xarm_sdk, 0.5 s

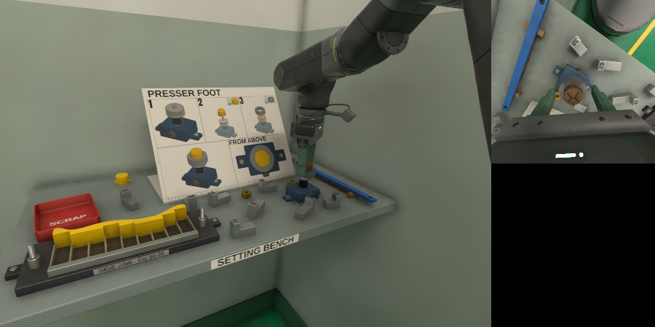R 629 -197 87, -1 1 -100, -51 86 1, 70. Camera 166 295 331, 78 -52 -34, -54 -84 3
arm.set_servo_cartesian([629.4, -196.6, 87.1, 179.6, -0.1, -149.6])
arm.set_gripper_position(541)

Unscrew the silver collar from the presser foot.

arm.set_servo_cartesian([630.3, -196.7, 80.0, 179.4, -0.2, -152.7])
arm.set_gripper_position(232)
